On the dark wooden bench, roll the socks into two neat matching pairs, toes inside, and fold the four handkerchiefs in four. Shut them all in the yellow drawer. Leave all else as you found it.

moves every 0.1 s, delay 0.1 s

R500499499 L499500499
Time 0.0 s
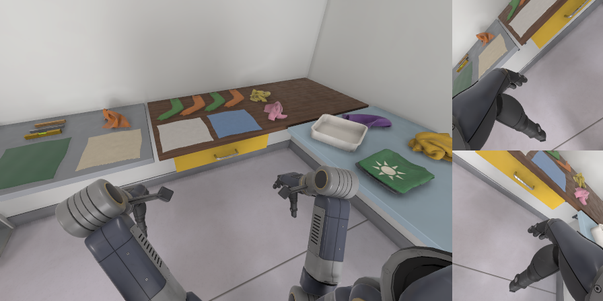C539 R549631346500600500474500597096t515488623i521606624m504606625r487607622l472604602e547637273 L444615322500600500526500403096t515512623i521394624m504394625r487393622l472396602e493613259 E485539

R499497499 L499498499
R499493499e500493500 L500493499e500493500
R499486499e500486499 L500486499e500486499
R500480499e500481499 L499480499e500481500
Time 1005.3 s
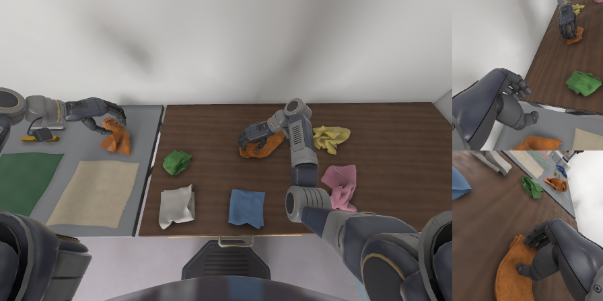C558 R527660354490599500401490499039t515520624i521573625m504574625r487574622l472576609e553620283 L410617348519597515424524440036t515479624i521428625m504428625r488428622l472426609e378581251 E500557

R501503499
R501502499
R501501499
hold
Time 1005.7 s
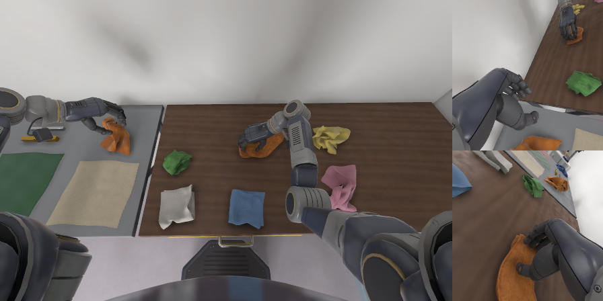C558 R527661354490599500401490499039t515520624i521573625m504574625r487574622l472576609e554620283 L410617348519597515424524440036t515479624i521428625m504428625r488428622l472426609e378581251 E500557

hold
R501500499
R500501499
R500502499
R501502499
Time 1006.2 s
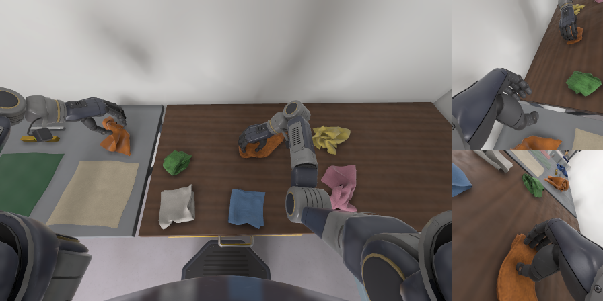C558 R527662354490599500401490499039t515520624i521573625m504574625r487574622l472576609e553620283 L410617348519597515424524440036t515479624i521428625m504428625r488428622l472426609e378581251 E500557

R501502499
R501502499
R500502499
R500503499
hold
R501503499i500501501
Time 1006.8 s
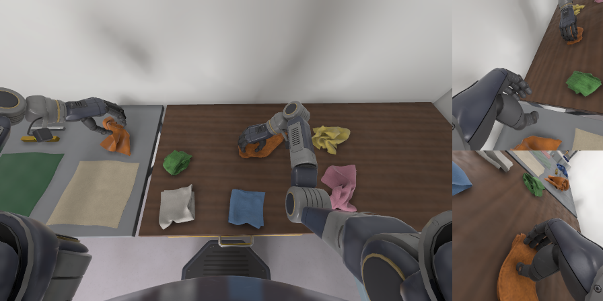C557 R527662354490600500400490499039t515520624i521574626m504574625r487574622l472576609e554620283 L410617348519597515424524440036t515479624i521428625m504428625r488428622l472426609e378581251 E500557

hold
hold
R500504498
Rm500501501
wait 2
Rt499499501
Ri501501499
hold
R501504499
Rm500501500
hold
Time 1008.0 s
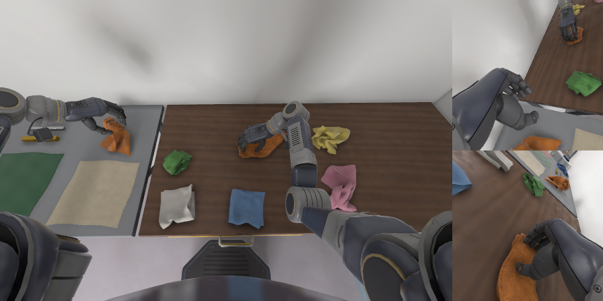C557 R527662354490600500400490499039t515520625i522574625m504574625r487574622l472576609e554620283 L410617348519597515424524440036t515479624i521428625m504428625r488428622l472426609e378581251 E500557

Rt499499500i499500501
Rt499506500i499497501m500495500r500495500l500495500
Ri499496500
Rt500506500i500494500m500495500r500495500l500495500
R500503498t500506500i500494500m500494500r500495500l500495500
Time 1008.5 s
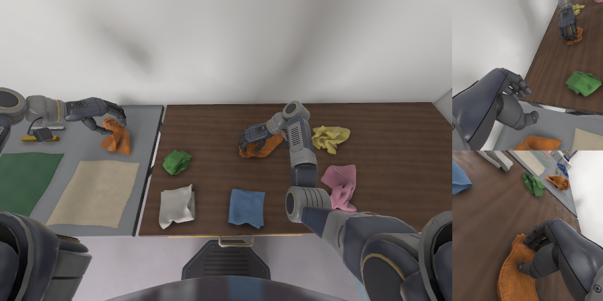C557 R527662355490600500400490499031t515524625i521571625m504570625r488569622l472571609e554620284 L410617348519597515424524440036t515479624i521428625m504428625r488428622l472426609e378581251 E500557

Rt500506500i500495500r500495500l500495500
R500504498t500506500i500494500m500495500r500495500l500495500
Rt500506500i500494500m500494500r500495500l501495500
Rt500506500i500494500r500495500l501494500
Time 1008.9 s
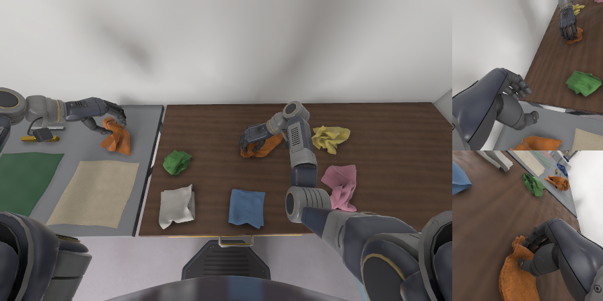C557 R527662354490599500401490499019t515530625i521564626m504564626r487563622l472565609e554620283 L410617348519597515424524440036t515479624i521428625m504428625r488428622l472426609e378581251 E500557

Rt500507499i500493499m500494499r500495500l500495500
Rt500507499i500493499m500494499r500495500l500495500
Rt500507500i500493500r500494500l500495500
Rt501507499m500495500r500494500l500495500
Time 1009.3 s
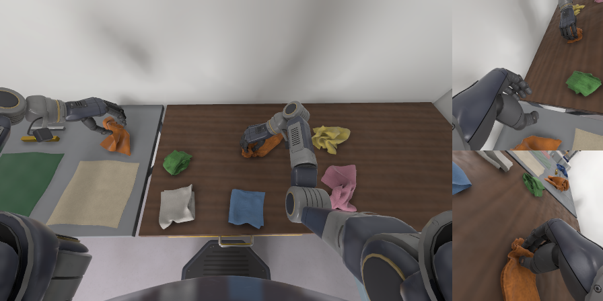C557 R527662354490599500401490499010t514534625i521559626m504559625r487557622l472558609e554620283 L410617348519597515424524440036t515479624i521428625m504428625r488428622l472426609e378581251 E500557

Rt501502499i500492499m500495500r500494500l500495500
R502505498i500495499m500494500r500494500l500495500
Rm500494500r500494499l500494500
Rt500505499i500495498m500499499r500497499l500497500
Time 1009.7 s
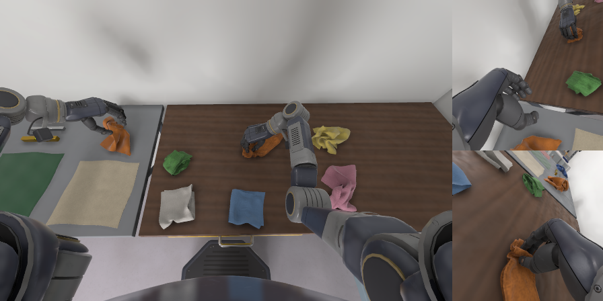C557 R526662354489599501401489499007t515533625i521556627m504555626r487549622l472551610e554620283 L410617348519597515424524440036t515479624i521428625m504428625r488428622l472426609e378581251 E500557

Rt502520493i499488495m501496497
Rt504534485i498481492m501492495r500499500
R502504498t506542477i498476488m501488494
hold
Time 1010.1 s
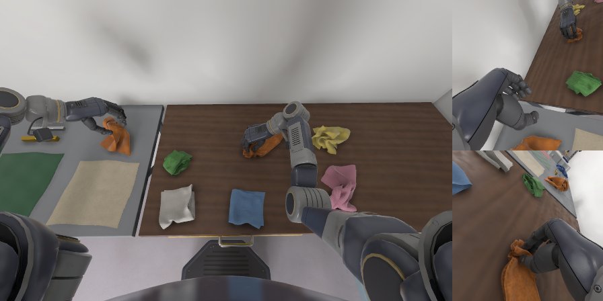C557 R527662354489599500401489499003t514537624i519555626m504555625r487549622l472550609e554620283 L411617348519597515424524440036t515479624i521428625m504428625r488428622l472426609e378581251 E500557

hold
R501505498
hold
Ri499475488
hold
R501504498l500499500
hold
R501505498
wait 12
R501503497499500497500
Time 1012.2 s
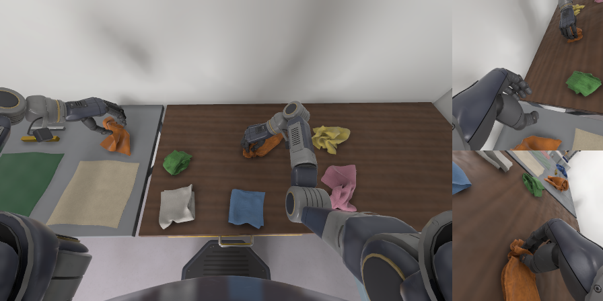C557 R527662355489599501401489499002t515538624i521555626m504555625r487548622l472549609e554620283 L410617348519597515424524440036t515479624i521428625m504428625r488428622l472426609e378581251 E500557

R501501497499499495500
R500500498500499495500t505539479
R500499498500500495500
R501498497500500495500i498474488
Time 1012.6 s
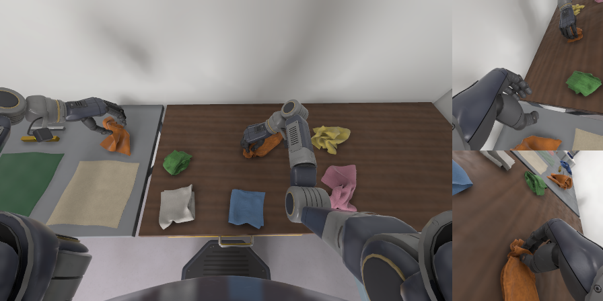C557 R527662354495600500400495498002t515539624i521556626m504555625r487548622l472549609e553620283 L410617348519597515424524440036t515479624i521428625m504428625r488428622l472426609e378581251 E500557

R501497497500499495500
R500496498500500494500
R499495499500500493500m501487494
R500494499500499493500
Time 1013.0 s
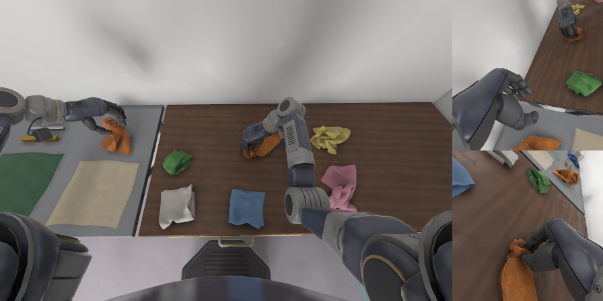C558 R527660353504600500400504498001t515539624i522556627m504556626r487548622l472549609e552620283 L410617348519597515424524440036t515479624i521428625m504428625r488428622l472426609e378581251 E500557

R500494499500499493500
R500494498500500493500
R500494498501500492500
R499494499501499491500
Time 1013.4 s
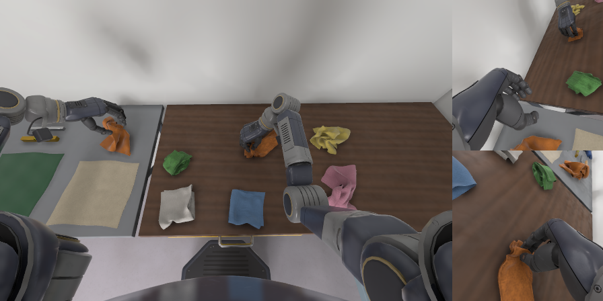C558 R527658353515599500401515497001t515539624i522556627m505555626r487548622l472549609e552619284 L410617348519597515424524440036t515479624i521428625m504428625r488428622l472426609e378581251 E500557

R499495499500499490500
R499495498500499490500
R499496498500499489500
R500497498501499489500
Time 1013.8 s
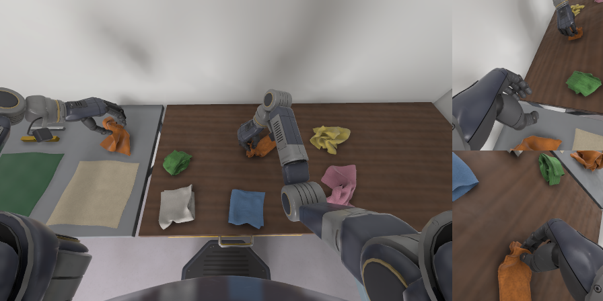C558 R527656353530595501405530496001t515539624i522555627m505555626r487548622l472549609e550618286 L410617348519597515424524440036t515479624i521428625m504428625r488428622l472426609e378581251 E500557

R500497498501499488500r500499500
R499497498501500488500
R499498498501500488500
R499499498501499487500
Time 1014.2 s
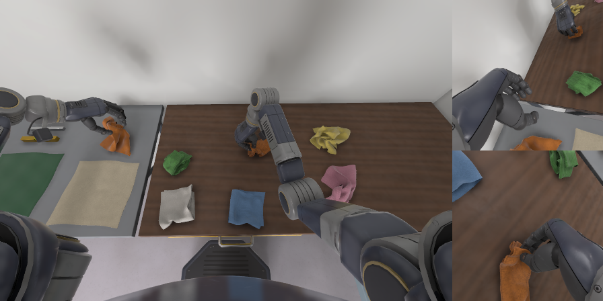C558 R527654353547588502412547496001t515539624i522555627m505555626r487547622l472549609e548617287 L410617348519597515424524440036t515479624i521428625m504428625r488428622l472426609e378581251 E500557

R499498498501499487500
R499498498501499487500
R499499498501499487500
R499499498501499487500
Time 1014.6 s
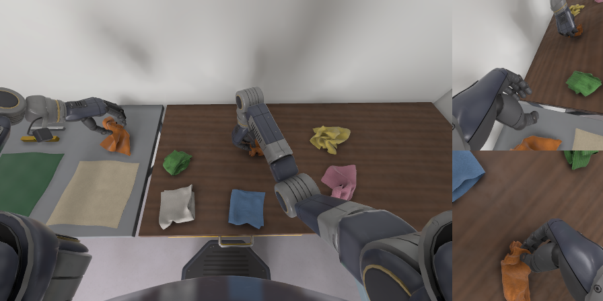C558 R527654352563577504423564495001t515539624i522555627m505555626r487547622l472549609e546615289 L410617348519597515424524440036t515479624i521428625m504428625r488428622l472426609e378581251 E500557

R499499498502499487500
R500499498502499487500
R500499498501499488500
R500499498501499488500
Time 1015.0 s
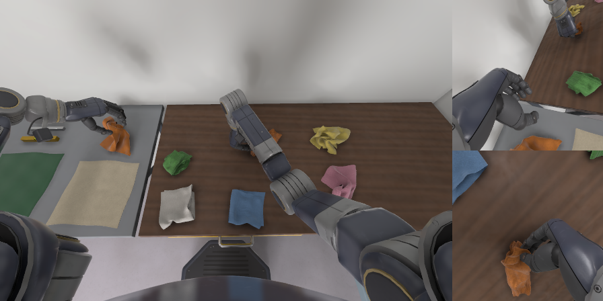C558 R527653352577563506437578496000t515540624i522555627m505555626r487547622l472549609e543613291 L410617348519597515424524440036t515479624i521428625m504428625r488428622l472426609e378581251 E500557

R499500498501500488500
R499500499501500489500
R500500499501499490500
R500500498501499490500
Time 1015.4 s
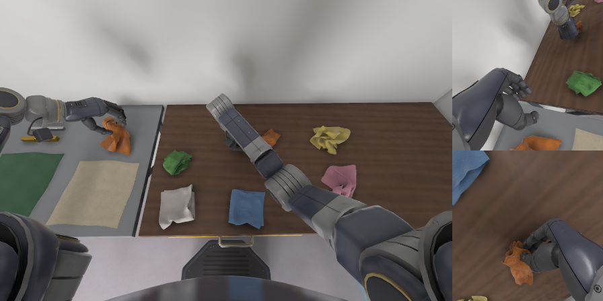C558 R526652352587548507452588496000t515540624i522555627m505555626r487547622l472549609e540611293 L410617348519597515424524440036t515479624i521428625m504428625r488428622l472426609e378581251 E500557

R500500498501499490500
R500500498501499491500
R500500498501500492500
R501500498501500492500
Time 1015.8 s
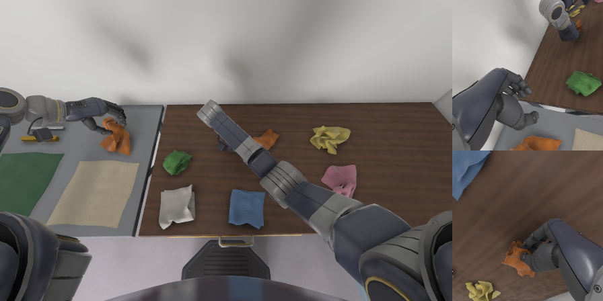C558 R526652351593535509465594497000t515540624i522555627m505555626r487547622l472549609e536609294 L410617348519597515424524440036t515479624i521428625m504428625r488428622l472426609e378581251 E500557

R501500499501499492500
R501500499501499493500
R500500499500500494500
R500500498500500495500
